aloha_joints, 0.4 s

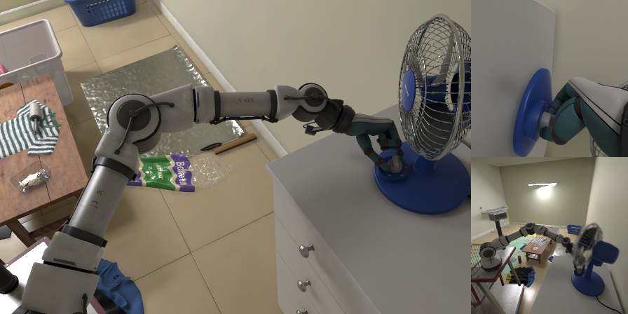R joints -32 69 -71 73 5 28 -2, 1032 -297 1000, -19 -84 -51, 97 -22 0, 14, tips 14 27 124, 15 67 126, 6 45 63, -10 43 55. Camera 395 -541 1751, 41 52 -75, 72 -69 -9
[-0.553, 1.210, -1.231, 1.274, 0.079, 0.492, -0.039, 0.15, 0.014, 0.027, 0.124, 0.015, 0.067, 0.126, 0.006, 0.045, 0.063, -0.010, 0.043, 0.055]

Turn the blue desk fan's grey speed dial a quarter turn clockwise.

[-0.545, 1.216, -1.230, 1.250, 0.079, 0.524, -0.036, 0.29, 0.015, 0.017, 0.124, 0.016, 0.076, 0.126, 0.006, 0.043, 0.069, -0.010, 0.041, 0.060]
